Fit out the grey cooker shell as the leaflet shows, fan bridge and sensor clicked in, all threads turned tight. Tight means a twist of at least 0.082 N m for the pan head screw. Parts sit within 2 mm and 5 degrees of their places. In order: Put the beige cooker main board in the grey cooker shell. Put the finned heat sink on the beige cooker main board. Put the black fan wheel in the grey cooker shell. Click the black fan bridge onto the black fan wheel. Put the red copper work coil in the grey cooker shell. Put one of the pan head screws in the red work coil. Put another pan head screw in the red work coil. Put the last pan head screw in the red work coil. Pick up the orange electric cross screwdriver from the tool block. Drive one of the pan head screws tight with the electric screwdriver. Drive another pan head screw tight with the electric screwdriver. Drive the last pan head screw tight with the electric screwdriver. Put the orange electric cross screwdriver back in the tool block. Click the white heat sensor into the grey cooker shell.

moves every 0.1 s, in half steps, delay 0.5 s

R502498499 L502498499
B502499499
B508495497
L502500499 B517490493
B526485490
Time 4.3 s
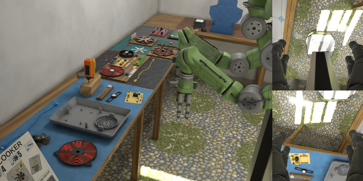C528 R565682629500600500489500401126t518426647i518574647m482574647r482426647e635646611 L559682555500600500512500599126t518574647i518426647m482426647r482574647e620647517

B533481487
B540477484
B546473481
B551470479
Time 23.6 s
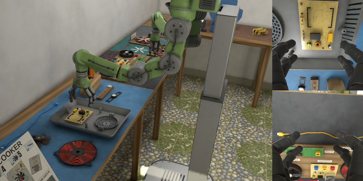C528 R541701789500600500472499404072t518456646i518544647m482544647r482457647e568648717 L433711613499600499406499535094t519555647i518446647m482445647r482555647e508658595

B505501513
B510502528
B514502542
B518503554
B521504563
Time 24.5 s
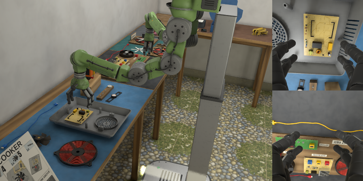C528 R521701785500600499481499402072t518456646i518544647m482544647r482457647e551648716 L431710600499600499404500526094t519555647i518446647m482445647r482555647e506658587

L504498499 B521505564
B518504554
B514503542
B510502529
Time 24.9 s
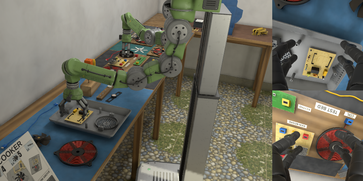C528 R478701770500600499502499400072t518456646i518544647m482544647r482457647e522648708 L429711569500600499400500505094t519555647i518446647m482445647r482555647e506658573

B505501515
hold
hold
hold
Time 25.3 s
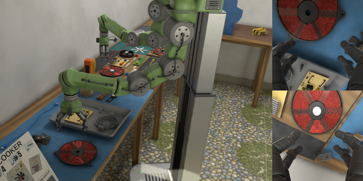C528 R445701749500600500520500402072t518456646i518544647m482544647r482457647e501648697 L432711543500600499401500487094t519555647i518446647m482445647r482555647e507658561

hold
hold
hold
hold
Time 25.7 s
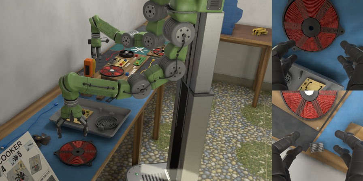C528 R439701744500600500524500403072t518456646i518544647m482544647r482457647e498648695 L434711537500600499401500483094t519555647i518446647m482445647r482555647e508658559

hold
hold
R484506493500496500500
R462518485500492500500
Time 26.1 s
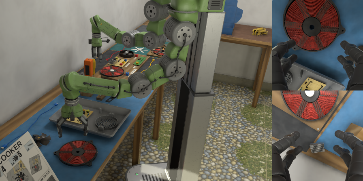C528 R439701744500600499524499403072t518456646i518544647m482544647r482457647e498648695 L434711538500600499401500484094t519555647i518446647m482445647r482555647e508658559

R443526478500488500500
R431532476500486502500
R431534476502486502500
R439532476502488502500
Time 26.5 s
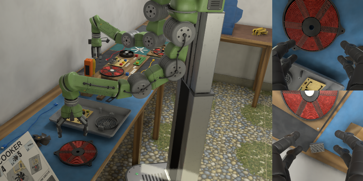C528 R439701744500600500524500403072t518456646i518544647m482544647r482457647e497648695 L434711538500600499401500484094t519555647i518446647m482445647r482555647e508658559

R462532485500492502500
R486530494500496502500
R500518496
hold
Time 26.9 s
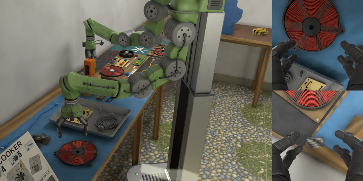C528 R425707740501600499533499406072t518456646i518544647m482544647r482457647e488647697 L434711538500600499401500484094t519555647i518446647m482445647r482555647e508658559

hold
R494516502
R484536505
R482548507
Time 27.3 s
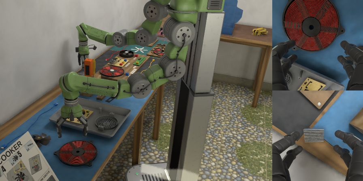C528 R418715737501600499538499407072t518456646i518544647m482544647r482457647e484648697 L434711538500600499401500484094t519555647i518446647m482445647r482555647e508658559

R484552507502500502500
R492546504
R500534500
R504516498
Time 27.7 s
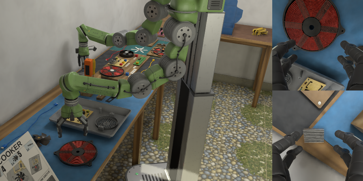C528 R417717737500600500538499407072t518456646i518544647m482544647r482457647e482648698 L434711537500600499401500484094t519555647i518446647m482445647r482555647e508658559

hold
hold
hold
Rt500503500i500498500m500498500r500503500
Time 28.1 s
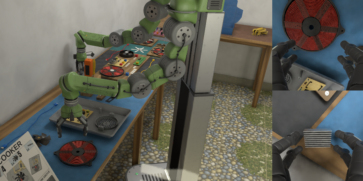C528 R414728739500600500538500408072t518456646i518544647m482544647r482457647e479649700 L434711538500600499401500484094t519555647i518446647m482445647r482555647e508658559

Rt500505500i500492500m500492500r500505500
Rt500505500i500490500m500490500
Rt500505500i500495500m500495500r500505500
Rt500505501i500499500m500499500r500500499
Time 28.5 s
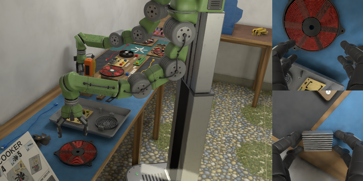C528 R414729739500600500538500407072t518456646i518544647m482544647r482457647e479649699 L434711538500600499401500484094t519555647i518446647m482445647r482555647e508658559

Rt500506500i500491499m500492499r500510499
Rt500512498i500480496m500480496r500519497
Rt500518496i500471493m500471493r500527494
Rm500473493
Ri500473493
Ri500474493
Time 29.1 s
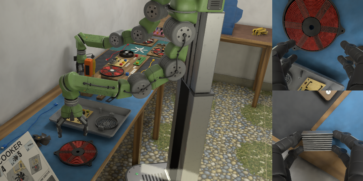C528 R414729739500600500538500407061t518462647i518539647m482538647r482461646e479649699 L434711538500600499401500484094t519555647i518446647m482445647r482555647e508658559

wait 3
R502496498
R502482498
R502466498
R502450498
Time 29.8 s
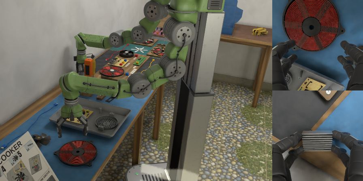C528 R414729739500600500538500407058t518462647i518536647m482536647r482462646e479649699 L434711538500600499401500484094t519555647i518446647m482445647r482555647e508658559

R502438498
R504434498
R504436500
R502448500
R502462498
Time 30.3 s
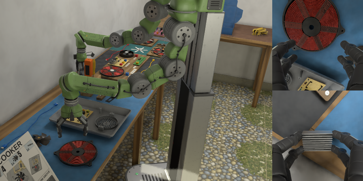C528 R414723739499600500538501407058t518462647i518536647m482536647r482462646e480649699 L434711538500600499401500484094t519555647i518446647m482445647r482555647e508658559

R502478498
hold
hold
hold
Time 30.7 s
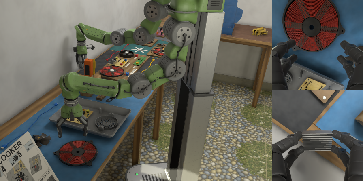C528 R414711739499600500538501407058t518462647i518536647m482536647r482462646e481646698 L434711538500600499401500484094t519555647i518446647m482445647r482555647e508658559

hold
B500506495
B501515486
B502527476
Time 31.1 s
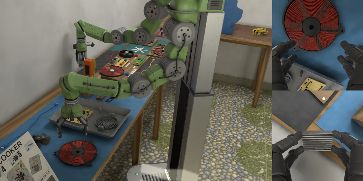C528 R414708739500600500538500407058t518462647i518536647m482536647r482462646e481645698 L434711538500600499401500484094t519555647i518446647m482445647r482555647e508658559

B503537467
B504546459
B505553452
B506559447
B507562443
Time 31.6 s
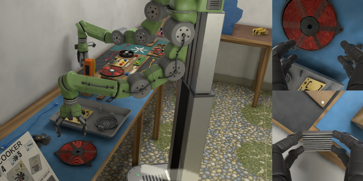C528 R419709739500600500534500406058t518462647i518536647m482536647r482462646e484645695 L431710538500600498401500487094t519555647i518446647m482445647r482555647e506658555

B508565440
B508565440
B507563442
B506559446
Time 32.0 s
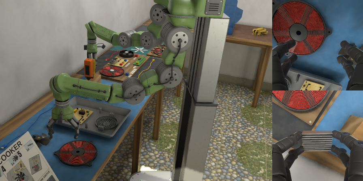C528 R438708734500600500521501402058t518462647i518536647m482536647r482462646e496645683 L422711532500600499400500501094t519555647i518446647m482445647r482555647e498658541

B505554451
B504547457
B504538465
B503528474
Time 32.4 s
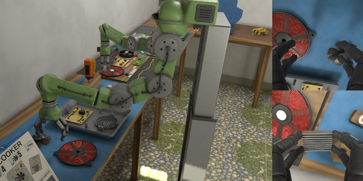C528 R460708726500600500503500400058t518462647i518536647m482536647r482462646e508645665 L409711530500600499402500519094t519555647i518446647m482445647r482555647e485658525

B501517484
B500507493
hold
hold
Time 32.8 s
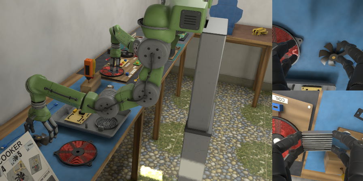C528 R476708716500600501490501400058t518462647i518536647m482536647r482462646e516645650 L399711529500600499405500532094t519555647i518446647m482445647r482555647e474658515

hold
hold
hold
R501496468500494500500 L498500501503490501500t500497500i500502500m500502500r500497500
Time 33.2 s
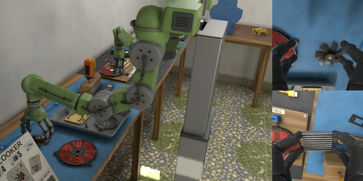C528 R479708715500600501487501401058t518462647i518536647m482536647r482462646e517645647 L397711530500600499406500534094t519555647i518446647m482445647r482555647e472658513

R504500444500486500500 L497498511505478502500t500492500i500507500m500508500r500492500
R508504417500478500500 L494498519507468501500t500488500i500511500m500511500r500488500
R508504394500472500500 L490498523508458503500i500511500m500511500r500488500
R506506379500468500500 L487500527511450503500t500494500i500511500m500512500r500488500
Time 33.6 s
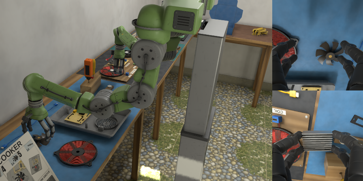C528 R479708715500600500487500401058t518462647i518536647m482536647r482462646e517645647 L397711531499600499406500534094t519555647i518446647m482445647r482555647e472658513

R504504371500466500500 L486500530511444503500t500496500i500512500m500512500r500488500
R501506368499464498500 L485500533513440502500t500496500i500512500m500512500r500489500
R490508370499464498500 L485498535513440502500t500494500i500505500m500505500r500495500
R470512378497464499500 L486498537513440502500t500490500i500505500m500505500r500496500
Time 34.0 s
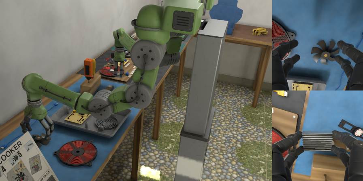C528 R480709699499600501502501400058t518462647i518536647m482536647r482462646e522652633 L395711535498600503401498512074t519545647i518455647m482455647r482545647e470659514

R450514384497464499500 L487498536511440503500t500497499i500505499m500504499r500496499
R441510384497464499500 L488500533511444503500t500494498i500513497m500513497r500487497
R442506381498464501500 L488500529511450503500t500497500i500501500m500501500r500499500
R450504379498464501500 L492506520508464503500t500493499i500505499m500505499r500495499
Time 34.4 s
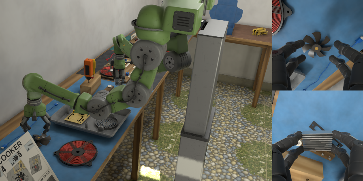C528 R479710671500600502528502404058t518462647i518536647m482536647r482462646e531657613 L391711542494599510405497469057t519540647i518467647m482467647r482533647e469660515

R459502375498466501500 L497510511505478502500t500498500i500494501m500494501r500505501
R467500373498466501500e507498478 L500508504503490501500r500504501
R466498375498464501500e498496483 Lt500501501
R442498390498462501500e464496492 L502500499501500502500
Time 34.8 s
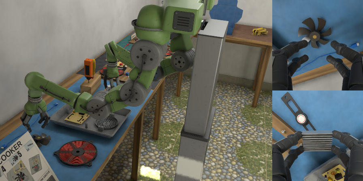C528 R468713647500600502552501415058t518462647i518536647m482536647r482462646e533659604 L388711550487598513426499433041t519532646i518475645m482475645r482525645e469662517

R412500411498462501500e428492497
R392500428498464501500
R387498435498466501500
R398498443498470501500
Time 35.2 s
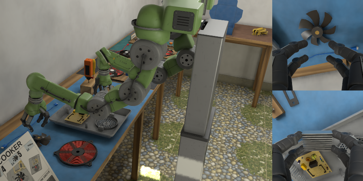C528 R460713620500600502572501431058t518462647i518536647m482536647r482462646e534659599 L387713551485598514433501426044t519530646i518470646m482470646r482530646e469662518

R416500452499474503500
R448514471499484503500
R477526487499492503500
R496522497
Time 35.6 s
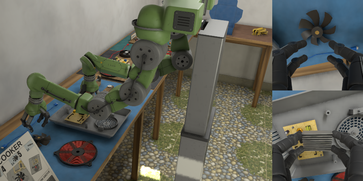C528 R439713604500600501588500453058t518462647i518536647m482536647r482462646e516656598 L387713551485598514433500426045t519530647i518470646m482470646r482530647e469662518

hold
L503498501
hold
hold
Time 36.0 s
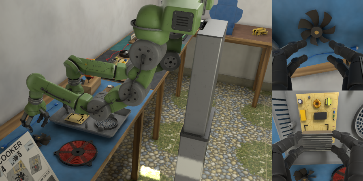C528 R426717597500600501594500465058t518462647i518536647m482536647r482462646e504654596 L387713551485598515433501426045t519530647i518470646m482470646r482530647e470662518

hold
R503498501t500518495i500474494r500526495 L503498501
R502498504 L504498503
hold
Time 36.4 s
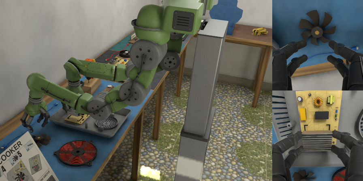C528 R426718597499600501594501465058t518462647i518536647m482536647r482462646e504654596 L387713551485598515433501426045t519530647i518470646m482470646r482530647e470662518

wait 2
R504510503498500501500
R506522503
R506526503498498501500
R504522503
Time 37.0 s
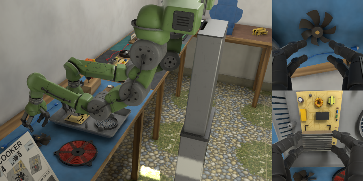C528 R426718597499600501594501465058t518462646i518536647m482536647r482462646e504654596 L387713552485598515433500426045t519530647i518470646m482470646r482530647e470662518

hold
R503502501
hold
hold
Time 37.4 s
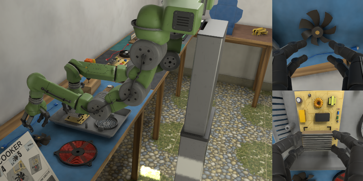C528 R427722598499600500594501465058t518462646i518536647m482536647r482462646e505656597 L387713552485598515433501426045t519530647i518470646m482470646r482530647e470662518

R502502499
R502506499498502501500
R502508499 L503498501
R500506500500500500500
hold
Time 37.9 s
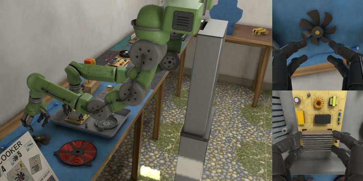C528 R427724598499600500594501466058t518462646i518536647m482536647r482462646e505657597 L387713552485598515433501426045t519530647i518470646m482470646r482530647e470662518

R503500501
hold
hold
Rt500514498i500480496m500481496r500520497
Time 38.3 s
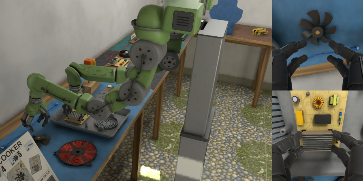C528 R426725598499600499594501465058t518462646i518536647m482536647r482462646e505657597 L387713552485598515433501426045t519530647i518470646m482470646r482530647e470662518

Rt500505499i500493499m500493499r500507499
Rt500499500i500501500m500501500r500499500
Rt500499500i500501500m500501500r500499500
Rt500498500i500502500m500502500r500498500
Rt500498500i500502500m500502500r500498500
Rt500496500i500504500m500504500r500496500
Rt500497500i500503500m500503500r500497500
R502498499t500499500i500503500m500503500r500499500
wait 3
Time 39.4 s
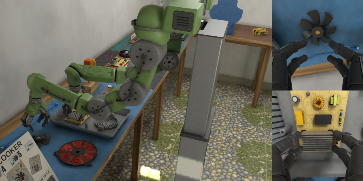C528 R427726598499600499594501465064t518459646i518539647m482539647r482459646e505657597 L387713552485598515433501426045t519530647i518470646m482470646r482530647e470662518

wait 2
R503496501
R503482501
R502464499
R502448499
R503444501
R503450501
